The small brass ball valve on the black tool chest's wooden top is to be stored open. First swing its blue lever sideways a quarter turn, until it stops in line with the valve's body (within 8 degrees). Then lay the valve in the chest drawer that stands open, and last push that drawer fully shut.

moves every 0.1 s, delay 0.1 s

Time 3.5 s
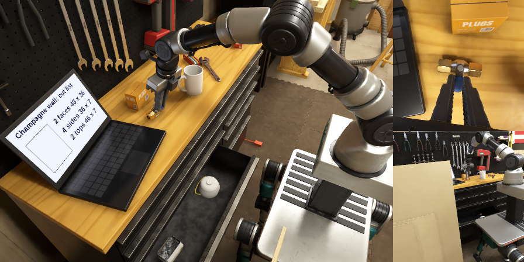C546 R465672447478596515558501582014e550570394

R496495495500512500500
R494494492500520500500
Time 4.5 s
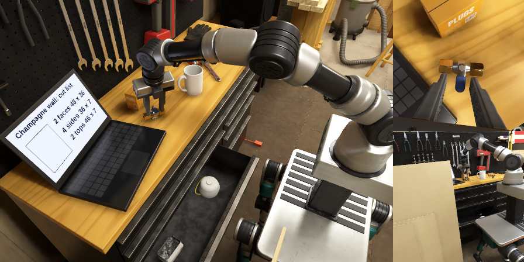C546 R461673442489597524591500542040e542579384

R501498500
R503482500
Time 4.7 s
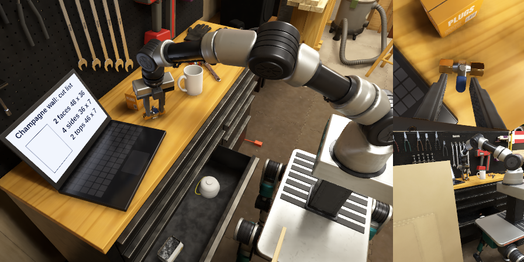C546 R461673442489597524591500542040e542579384

R504466499500498501508
R503463502498487506500
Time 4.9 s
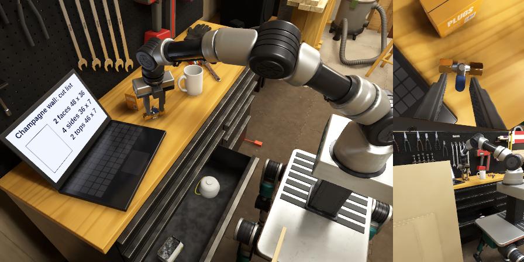C546 R462669442489597524591500542047e544577384

R503473505495474511508
R503486509493463515500
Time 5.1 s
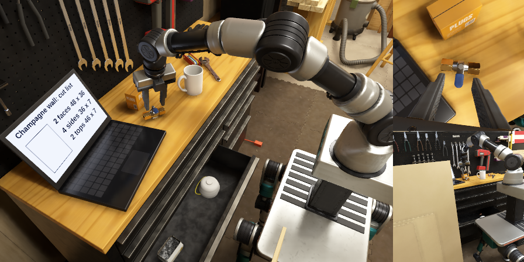C546 R462663443481596520585506552055e548570386

R503492510493458517508
R504494511493457519500
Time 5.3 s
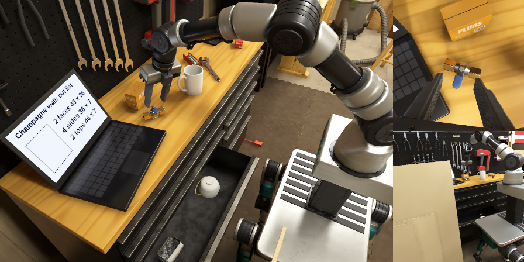C546 R463662444469595510570516570063e555564394

R505494511494458519504
R505494510495463517500
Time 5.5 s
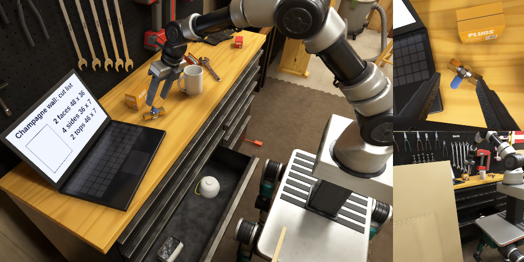C546 R464661446458591497549525584067e561561404

R503494507496471513500
R502496504497481508500
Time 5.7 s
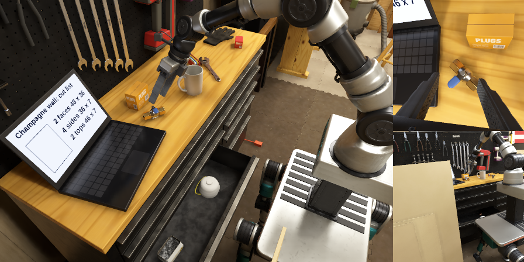C546 R464660448452587487530530590067e564561412

hold
hold
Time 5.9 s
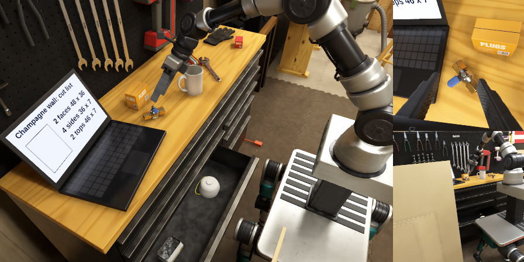C546 R465660448451585482522532592067e566562416

hold
hold
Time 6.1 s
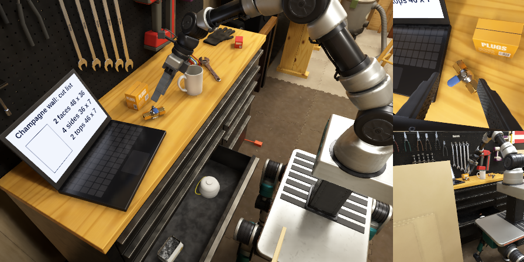C546 R465660448451585481521532592067e566562416

R498511499500498500496
R496521499500496500492
R494528497
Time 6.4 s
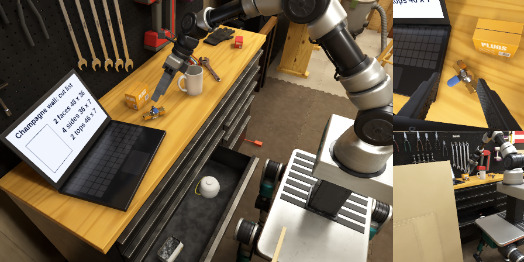C546 R464661448451585481520532592059e565564417

R493528496
R493523495500499500500
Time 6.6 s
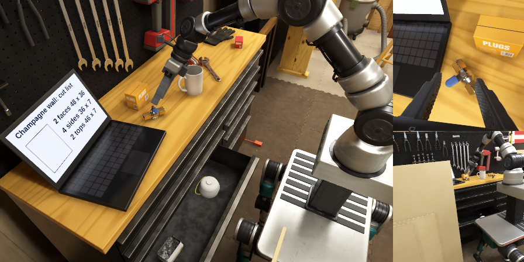C546 R463666448451585480518533593059e563566419

R495520496
R498516498
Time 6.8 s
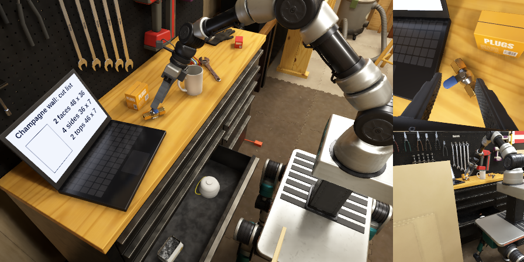C546 R462670447452585479518533593059e561568419

R501514498499500500500
R503515497498500499500
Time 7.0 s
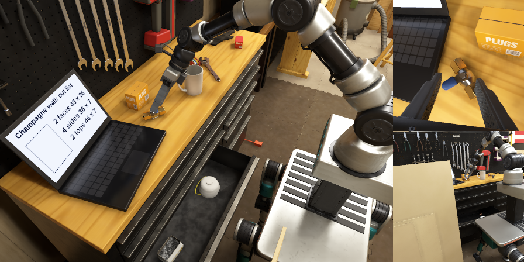C546 R462672446452585479518533593059e561569420

R504518495497500498497
R504522493496500497497
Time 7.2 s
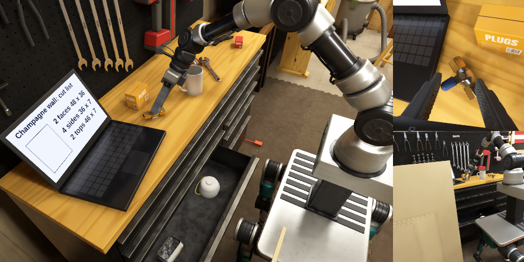C546 R462673447451585479518533593060e561569420

R505527492495499496495
R506528493
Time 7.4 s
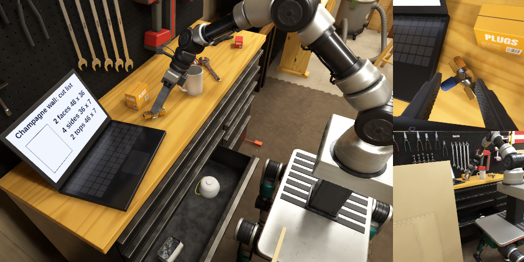C546 R462673447451585479518533593059e561570420

R508528495496498496500
R510528496496491496500
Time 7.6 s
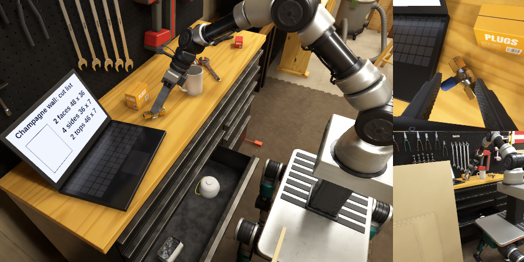C546 R462673447451584479518534593059e561570421

R511529496496484496483
R512529497496478495500
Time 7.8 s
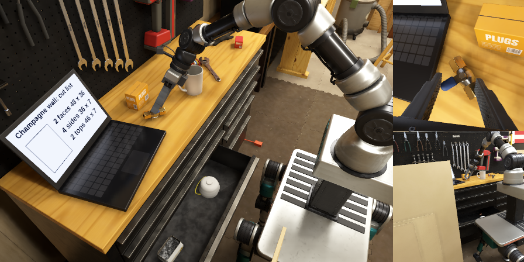C546 R463673447452584477513533593053e561571423

R509528497496477496490
R509528497497477496500
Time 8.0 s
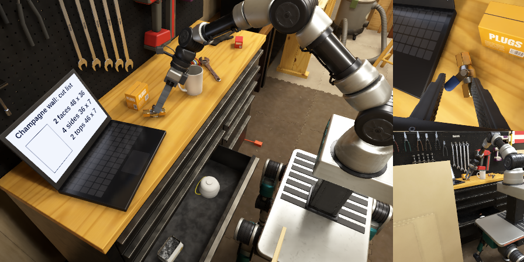C546 R464674447455584470501534594043e560575426

R508528496497479496490
R508528497498481496500
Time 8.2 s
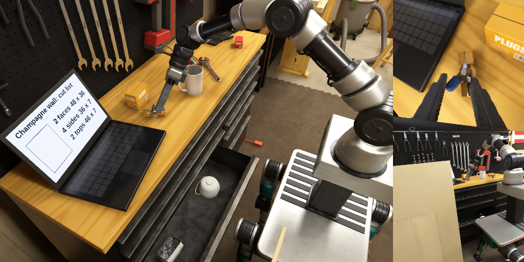C546 R464674447460584464489534593037e558579428

R507528496498484496491
R506528496499487497500
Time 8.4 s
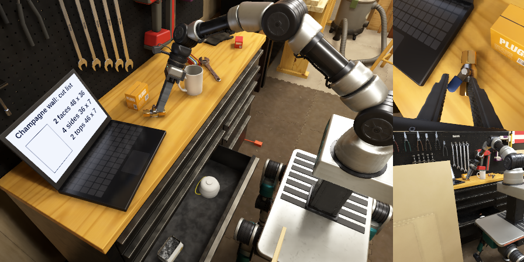C546 R465674448464584461480534592032e557583430

R505528496499490497490
R504528496500491497500
